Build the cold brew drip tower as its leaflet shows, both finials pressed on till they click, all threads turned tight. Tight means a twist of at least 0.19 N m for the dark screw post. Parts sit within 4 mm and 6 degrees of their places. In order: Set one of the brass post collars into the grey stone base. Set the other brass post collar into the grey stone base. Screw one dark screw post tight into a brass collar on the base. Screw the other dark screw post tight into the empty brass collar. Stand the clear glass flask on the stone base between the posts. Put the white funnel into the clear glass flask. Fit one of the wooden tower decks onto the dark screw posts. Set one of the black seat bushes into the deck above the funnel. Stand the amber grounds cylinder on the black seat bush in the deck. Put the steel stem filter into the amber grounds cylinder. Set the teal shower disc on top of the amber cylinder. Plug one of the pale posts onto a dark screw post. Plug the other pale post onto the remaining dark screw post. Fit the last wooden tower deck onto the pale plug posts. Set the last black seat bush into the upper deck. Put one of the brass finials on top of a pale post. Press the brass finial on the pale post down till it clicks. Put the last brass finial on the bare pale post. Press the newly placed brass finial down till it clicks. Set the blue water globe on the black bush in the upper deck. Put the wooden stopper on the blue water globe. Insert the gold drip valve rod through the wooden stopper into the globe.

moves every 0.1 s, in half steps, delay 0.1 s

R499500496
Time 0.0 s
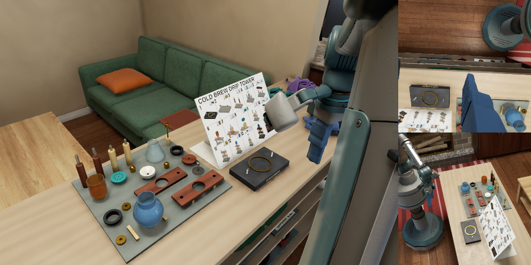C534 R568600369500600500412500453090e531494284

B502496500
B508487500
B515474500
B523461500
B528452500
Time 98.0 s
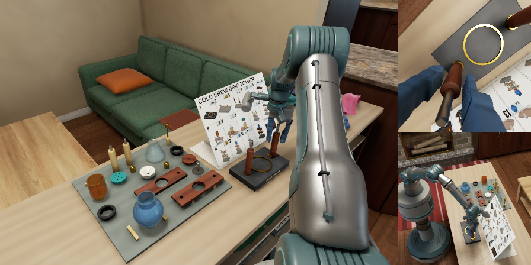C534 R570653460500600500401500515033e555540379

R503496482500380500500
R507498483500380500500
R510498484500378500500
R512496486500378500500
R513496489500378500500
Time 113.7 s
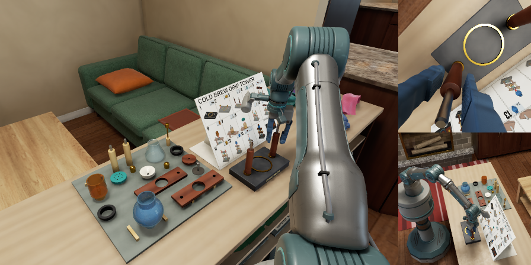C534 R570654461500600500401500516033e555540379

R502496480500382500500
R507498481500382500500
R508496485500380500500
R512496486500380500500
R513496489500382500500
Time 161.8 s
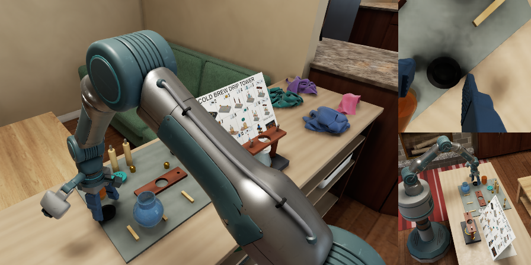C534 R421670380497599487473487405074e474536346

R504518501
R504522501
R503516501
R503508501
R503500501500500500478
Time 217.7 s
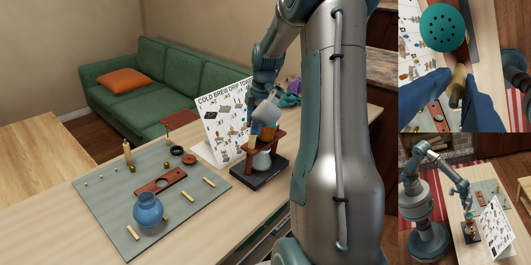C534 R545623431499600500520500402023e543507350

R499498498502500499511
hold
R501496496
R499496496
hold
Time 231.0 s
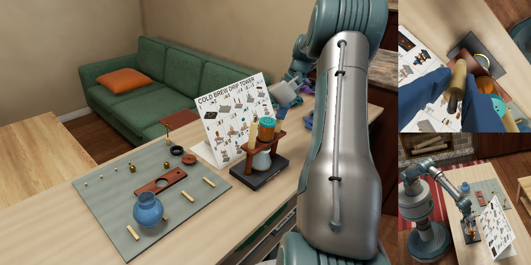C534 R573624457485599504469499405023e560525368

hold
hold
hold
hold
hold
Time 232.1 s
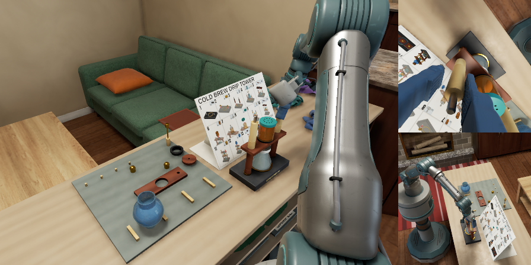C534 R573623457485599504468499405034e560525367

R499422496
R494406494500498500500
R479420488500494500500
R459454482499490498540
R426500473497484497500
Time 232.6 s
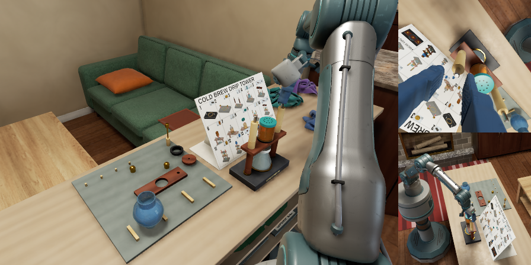C534 R571606456485599504470499405034e558519363

R401532464497478497500
R389548459497474497500
R391550459497472497500
R393552458497468497500
R393554458497466497500
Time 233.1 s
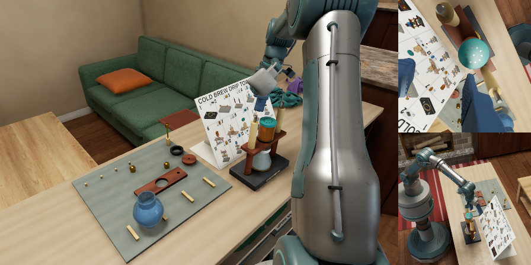C534 R550612449487599499486498401074e547515360

R394556458498464494500
R396558455498464494500
R398560455498462494500
R398562456496462495500
R400564456498464494500
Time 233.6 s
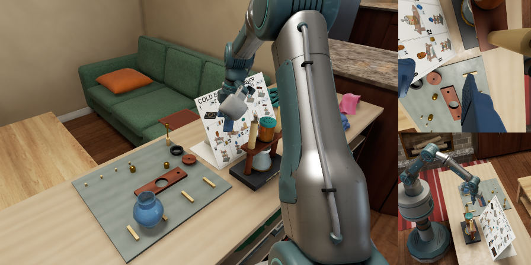C534 R520628439494600494520495402074e533515360

R402566455499464496500
R405568452501466496500
R408570453501466496500
R406572454501470496500
R407570456501472496500
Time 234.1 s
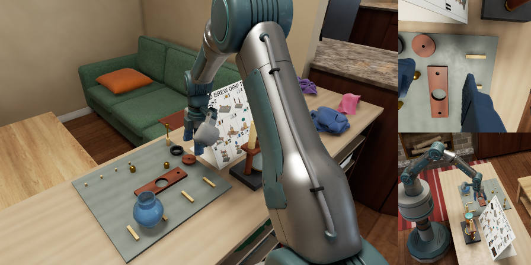C534 R496646428502600492550492413074e517521362

R411568457501476497500
R418566459501480497500
R430558465500486500500
R445550473500492500500
R470540484
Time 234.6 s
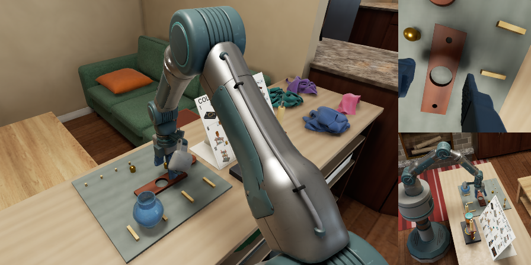C534 R473664418507600493566490425074e501531364

R491532492
R501518497
hold
hold
hold
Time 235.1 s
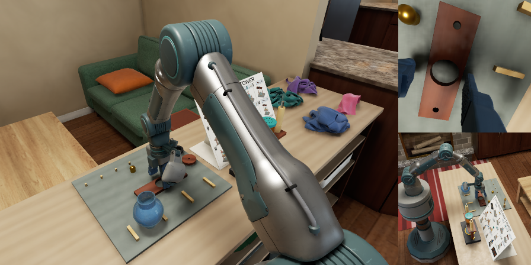C534 R469672416507600493567490426074e497536365

hold
hold
R503498501
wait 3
R502508499
R502518499500498500500
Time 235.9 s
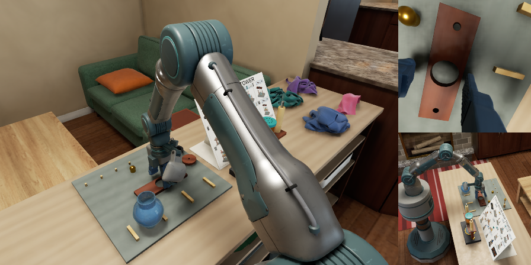C534 R470672417507600493566490426074e497536365

R502524499
R501520497
R499510498
R500502500500500500476
R498498501
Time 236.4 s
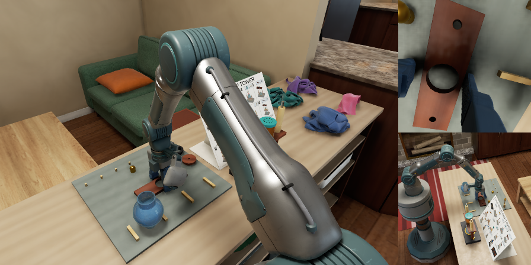C534 R470677417507600493567490427074e496539367

R500498500
R500498500
R500498500
hold
hold
hold
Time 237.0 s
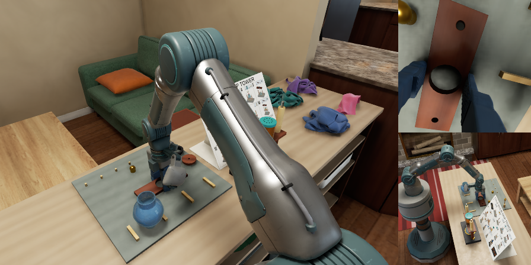C534 R469677417507600493567490427059e496539367

R502476499
R506452500
R518420505
R532404509
R555398522
R579408530
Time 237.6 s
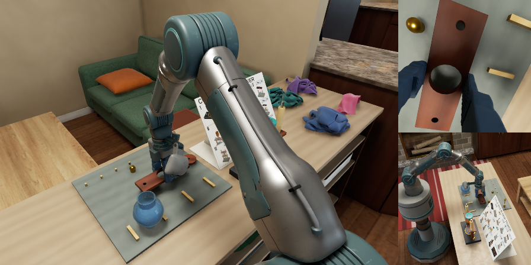C534 R472663418507600493567490427059e501530363

R593416536
R596422537500502500500
R597424536
R597426536
R600426538
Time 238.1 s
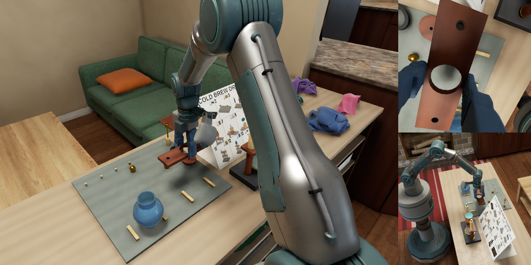C534 R495642427506600492567491426059e516519360

R601428540
R601430540
R601432540
R602434539
R602436539
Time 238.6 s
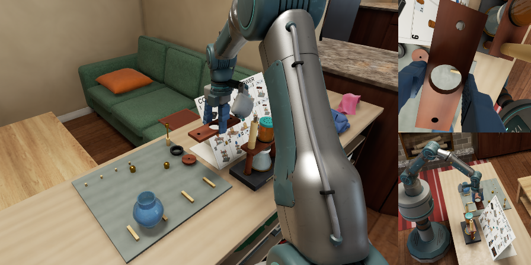C534 R521624437506600492567491426059e530514359

R602438539
R602440539
R600442538
R593446536
R579454530
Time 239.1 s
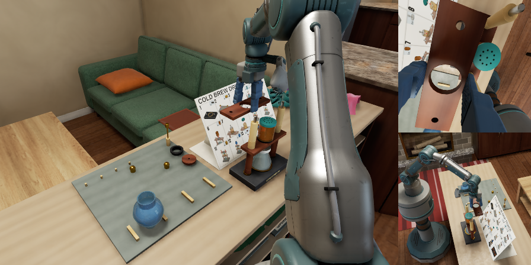C534 R547609447506600492567490426059e542516361

R559468521
R535492510
R516510503
R504514499
hold
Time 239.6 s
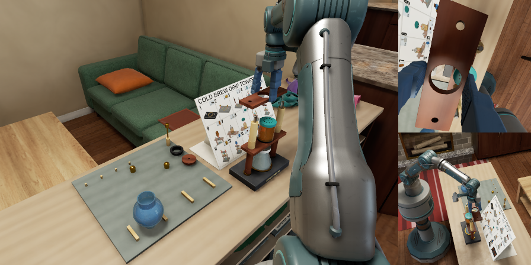C534 R561604453506600492567490426059e548519364

hold
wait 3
R497496497
R496496495
hold
hold
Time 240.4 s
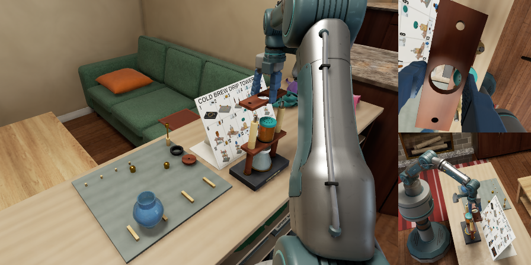C534 R561606453506600492567490426059e548519364

hold
R505498482
R510498465
R515496449502500499500
R517496447
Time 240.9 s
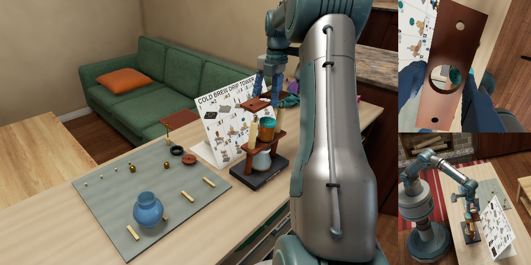C534 R562606449506600493567490426059e548517362

R513502456
R508506472
R504506486499500498500
hold
hold
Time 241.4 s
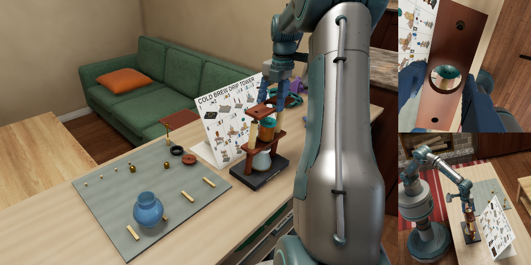C534 R565607441507600493567490426059e549511355

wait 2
R499498496500498500500
R499500496
R499506496
R499508496
R501510496
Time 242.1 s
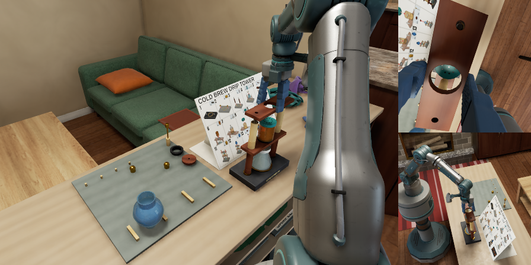C534 R565608441507599493567490427059e549511356

R501508496
R499508496
R499508498
R499508498
R499508496
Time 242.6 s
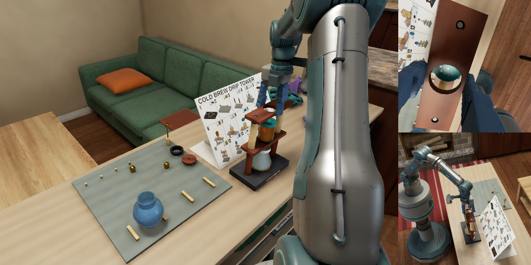C534 R565611441507599493567490427059e549512356

R499508496
R499510496
R499510498
R499506498
R501502496499500498500
